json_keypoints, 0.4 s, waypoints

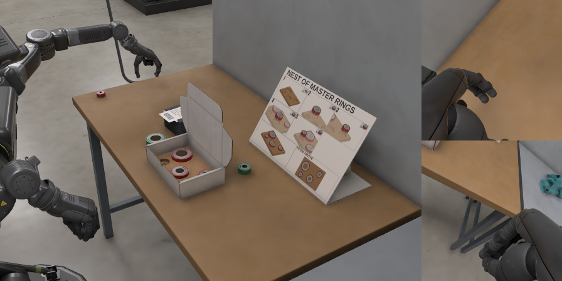R 281 -420 158, 0 0 -100, 100 0 0, 0, tips 14 41 123, 23 49 125, 5 50 126, -10 42 61, -21 40 55. L 599 567 96, -2 0 -100, -100 0 2, 62, tips 15 -8 124, 24 -85 125, 6 -85 125, -10 -41 66, -22 -39 59. Base. Camera 333 -1351 981, 23 81 -54, 96 -27 0
{"right": {"points": [280.9, -419.9, 278.4, 270.9, -420.1, 158.4, 290.9, -420.1, 158.4], "thumb": [13.9, 41.2, 123.1], "index": [22.9, 48.8, 125.2], "middle": [5.2, 49.7, 125.5], "ring": [-10.0, 41.6, 60.5], "little": [-21.3, 40.4, 54.9]}, "left": {"points": [601.4, 566.8, 216.0, 558.5, 566.8, 96.7, 640.4, 566.9, 95.3], "thumb": [14.9, -8.3, 124.3], "index": [23.5, -85.5, 125.2], "middle": [6.3, -85.0, 125.4], "ring": [-9.6, -40.5, 65.6], "little": [-21.6, -39.2, 59.2]}, "base": [0.0, 0.0, 0.000]}

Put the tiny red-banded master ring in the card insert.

{"right": {"points": [280.0, -421.9, 277.8, 270.1, -421.9, 157.8, 290.1, -421.8, 157.8], "thumb": [14.6, 42.5, 122.1], "index": [23.3, 48.7, 125.6], "middle": [5.2, 48.0, 124.7], "ring": [-10.1, 41.5, 60.5], "little": [-21.5, 40.5, 54.2]}, "left": {"points": [600.7, 565.1, 217.4, 557.7, 565.2, 98.0, 640.2, 565.4, 96.8], "thumb": [15.5, -7.8, 124.4], "index": [23.5, -85.7, 125.2], "middle": [6.3, -84.9, 125.3], "ring": [-9.6, -40.7, 64.9], "little": [-21.5, -39.4, 59.2]}, "base": [-35.3, -72.3, 0.190]}
